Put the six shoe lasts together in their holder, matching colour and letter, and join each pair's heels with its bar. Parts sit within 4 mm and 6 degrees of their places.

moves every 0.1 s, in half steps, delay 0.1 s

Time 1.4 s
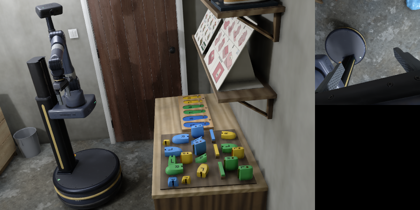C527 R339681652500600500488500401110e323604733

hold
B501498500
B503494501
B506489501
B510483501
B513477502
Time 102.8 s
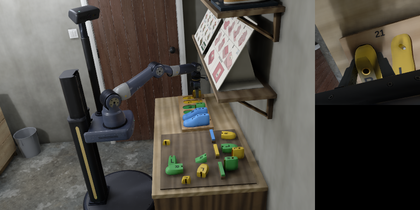C527 R552743750500600500501500400042e481667708

hold
R497500499
hold
R497494499
R497482499
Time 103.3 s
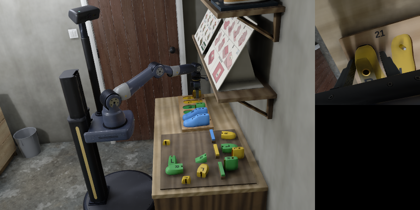C527 R552744750500600500501500400054e481667708

R499464498
R499440498
R499422496
R501420489499502498500
R503432476
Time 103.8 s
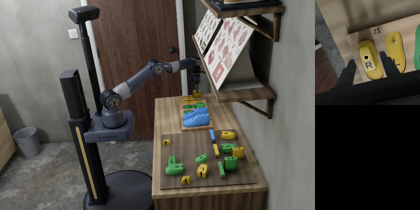C527 R552730750500600500501500400054e480663707

R508458449499504498500
R513480424501504497515
R517492406501506496500
R518496397501506496500
R519498392501506496500
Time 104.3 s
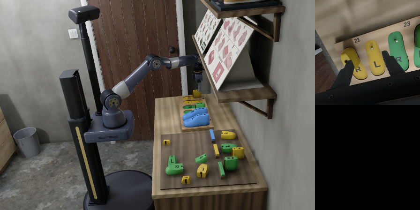C527 R556722732503600500497500400068e479651699

R521498392499506496500
R519498394498506494500
R519498394500506494500
R519496394501506496500
R521498392499508496500
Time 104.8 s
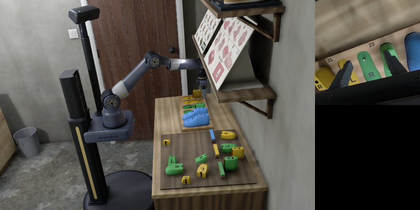C527 R562722700508600500490501400069e479641681

R519498394498508494500
R519498394498506494500
R519496394499506496500
R521498394501506496500
R519498394500506494500
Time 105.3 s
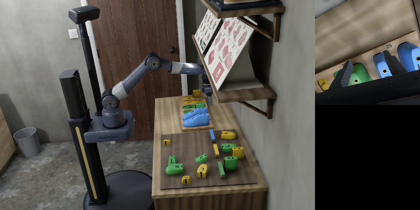C527 R568722671512599499484500401069e480640668

R519498394498506494500
R521498394498508494500
R521500394499508496500
R519502392499506496500
R518508395498506494500
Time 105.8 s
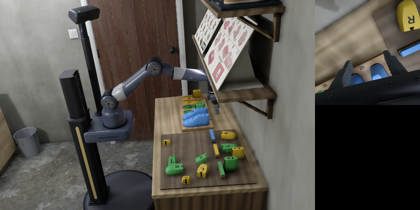C527 R574722645515599497478500402069e483644657

R519524399498506494500
R518540403499506496500
R518554410499506496500
R515558419498506494500
R510548442
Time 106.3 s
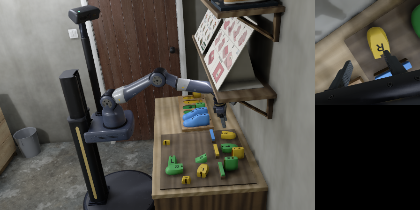C527 R579732619519598495473500404069e487656644

R505528465
R501512485
hold
hold
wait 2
R499498503
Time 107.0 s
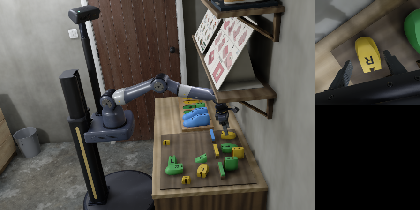C527 R580738612520598494472500404069e489663639

hold
R499498503
hold
hold
hold
R495516497500502500500
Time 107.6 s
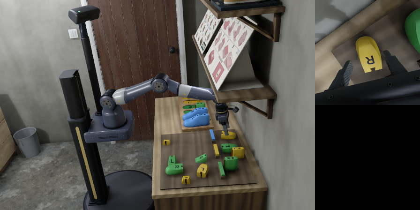C527 R580738612520598494472500404069e489663639

R494532496
R497534497
R497524499499500498460
R498514501499500498460
R498504501500500500460
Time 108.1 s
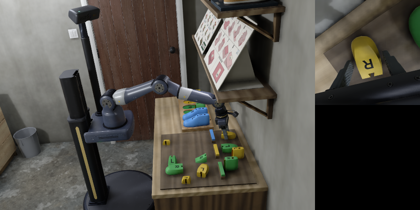C527 R580745612520598494471500404061e490665639

R498500501500500500460
R498500501500500500490
R498500501500500500490
R498500501500500500490
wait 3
R497484503
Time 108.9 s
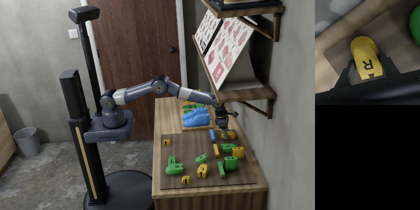C527 R580745612521598494471500404053e490665639

R496464506500496500500
R495436516500488500500
R491418530500480500500
R487408542500470500500
R485414549500464500500
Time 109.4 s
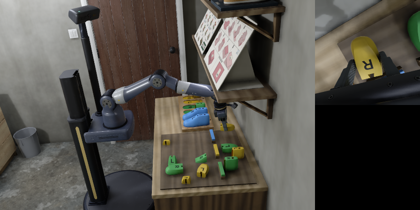C527 R578731617521598496482500402053e487658641

R484436554500464500500
R483460556500464500500
R482480554500462500500
R482492554500462500500
R482498554500462500500
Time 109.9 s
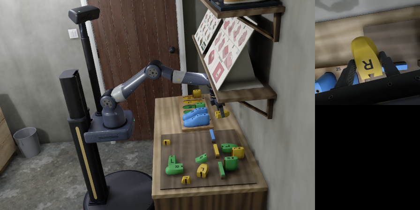C527 R574719632521598503518500402053e482645647

R482498554502462499500
R480496555502462499500
R480498553500464500500
R482498554500464500500
R482498554501462502500
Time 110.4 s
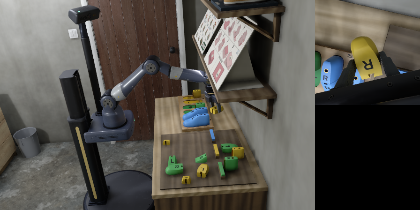C527 R570719648518598511554500416053e478638653

R482498554501462502500
R482498553500462500500
R480498553500462500500
R480496553502464499500
R482498553502464499500
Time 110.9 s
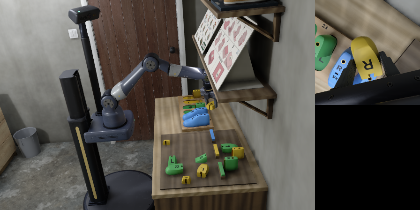C527 R565719662513598517578500438053e478637658

R482498554500462500500
R482498553500462500500
R480496553500462500500
R480496553500462500500
R480498555500462500500
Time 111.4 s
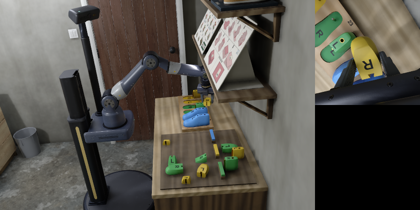C527 R561719677506598520595500469053e477635663

R482498553502462499500
R481498551502462499500
R481498551500462500500
R481498551500464500500
R482498553502464499500
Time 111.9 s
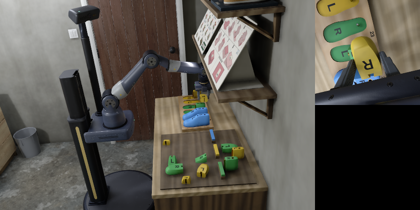C527 R556719693498598521600500509053e477636671

R479498551502462499500
R479498551500462500500
R481498551500462500500
R481498551500462500500
R481498551500464500500
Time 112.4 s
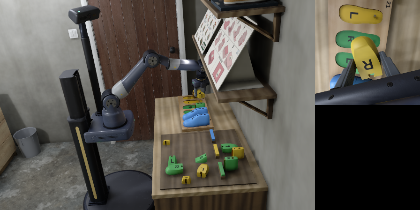C527 R551719707491598519590500543053e477638679

R481496551500464500500
R481498551500462500500
R481498551502462499500
R480498549503462501500
R482496548500462500500
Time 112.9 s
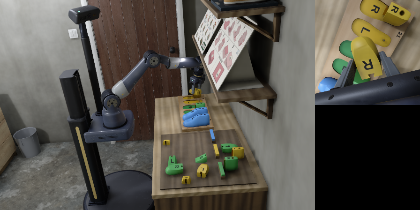C527 R546719721485598515569500572053e477641687

R481498551500462500500
R481498551500464500500
R482498548500462500500
R482498548500462500500
R483498550502462499500
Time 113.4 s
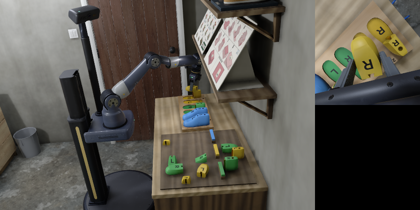C527 R542719734480598509542500591053e478646694

R482498548502464499500
R482498548500464500500
R484502546500466500500
R486506539501470502500
R488512527501478502500
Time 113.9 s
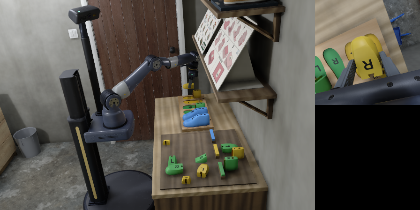C527 R538720747479598502510500600053e478653704

R492516515502488499500
R495510504
hold
R499498498500500500500
hold
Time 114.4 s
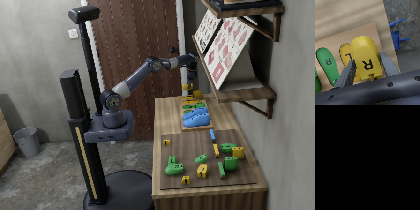C527 R537723751478598501502499600053e478657707

hold
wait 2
R499496496
R498496494
hold
hold
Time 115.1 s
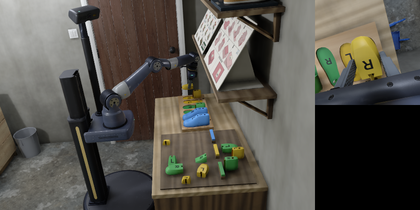C527 R537723750478598501502500600053e478657706

hold
R497510499499498498500
R497524499
R496530499499498498500
R497528499
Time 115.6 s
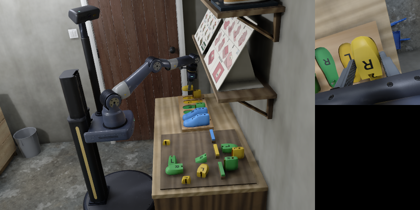C527 R537726750479598500501500600053e478657707

R499524498
R499520498
R499522498
R499526498
R499532496
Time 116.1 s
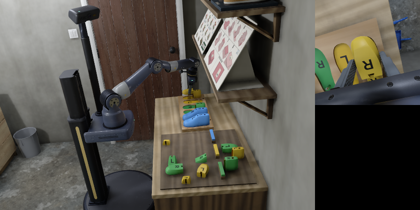C527 R538734750479598500500500600053e479660707

R497534497
R497530499
R497524499
R497518499
R499510498
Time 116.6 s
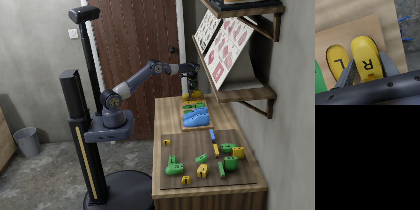C527 R537743750479598500500500600053e480663708

R499504498
hold
hold
R497500499500500500510
R497500499500500500507
hold
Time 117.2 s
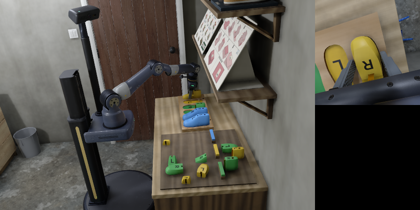C527 R538743750479598500500500600060e480663708

hold
R499490496
R499478496
R499464498
R497456499
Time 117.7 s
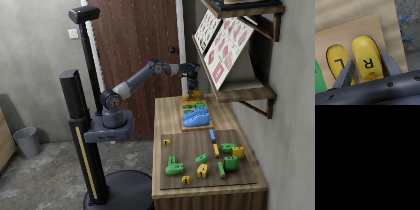C527 R538741750479598500500500600060e480662708

R494462489499504498500
R489480474499508498500
R482494451501516497500
R476498428501524497500
R468496411499530496500
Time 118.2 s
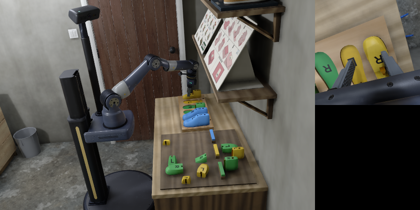C527 R534735741481598503512500599060e476648701

R466496404499534496500
R466496404499534496500
R464498400499534496500
R465498402499532496500
R466498404497532497500
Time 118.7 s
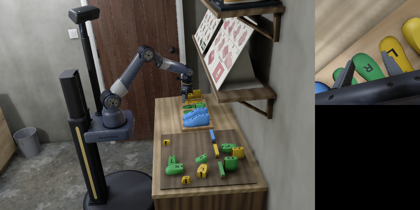C527 R525735714487599507543499590060e467629686

R465498402497534497500
R465498402497534497500
R466498399497534497500
R467498401497532497500
R467498401497532499500
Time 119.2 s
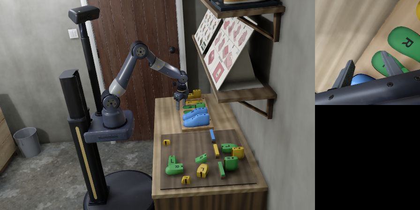C527 R516735688492599508569499572060e459620672

R466498404496534499500
R464498400495534497500
R465498402495532497500
R468498403496534499500
R467500401496534499500
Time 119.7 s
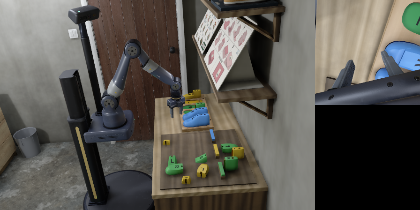C527 R508735664496600507587500550060e453615663

R467500401495534497500
R467498401495534497500
R465498402496532499500
R464500400496534499500
R468500403494534500500
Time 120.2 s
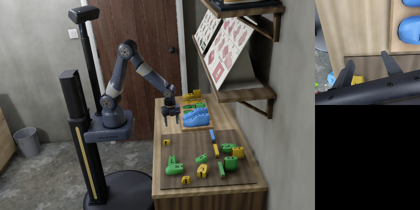C527 R499735637499600505598500519060e447612652

R467498401494532502500
R468502405496532501500
R469506413496530499500
R475512432496524499500
R485518456496514501500
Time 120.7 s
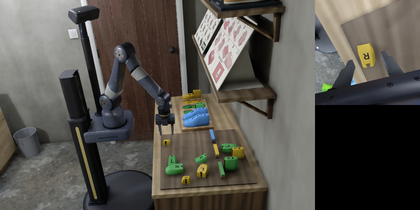C527 R489736610500600501599500488060e443613639

R492516477498508501500
hold
hold
hold
hold
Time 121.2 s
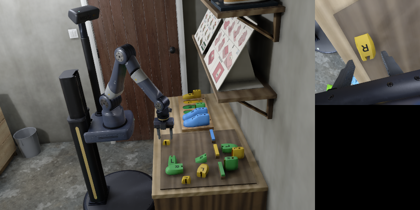C527 R489738607500600500599500484060e444614637

R500500500
R501502502
hold
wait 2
R498522501
R497542499498498501500
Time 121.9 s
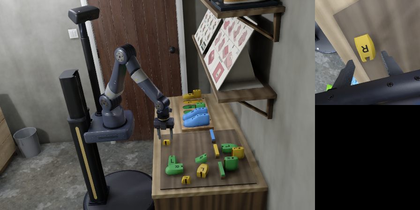C527 R489738608500600500599500484060e445615637

R497544499
R498534501500500500500
R498518501
R498506501
hold
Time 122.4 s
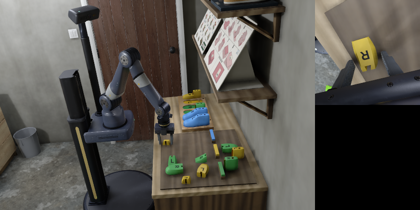C527 R488748608500600500599500485060e450619634

R500500500
R500500500500500500460
R500500500500500500460
R500498500500500500460
R498498501500500500460
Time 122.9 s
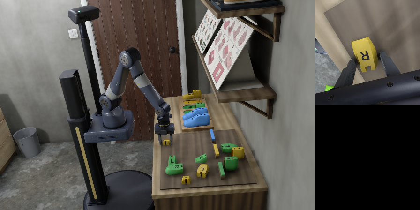C527 R489748608500600500599500485045e451619634

R498500501500500500490
R500500500500500500490
R499498498500500500490
hold
hold
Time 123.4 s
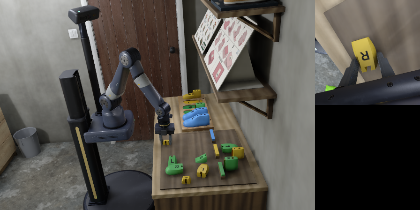C527 R489748607499600500599501485041e450619634

hold
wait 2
R501484502
R502466506
R506442519500494500500
R513426538500486500500
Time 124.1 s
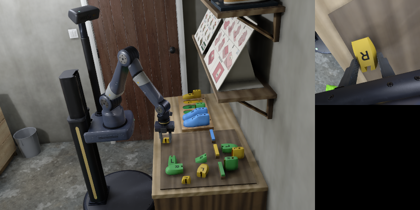C527 R489743608499600500599501485041e449617635

R521422556500480500500
R526428571500474500500
R530444585500470500500
R532464590502468499500
R536482595502468499500
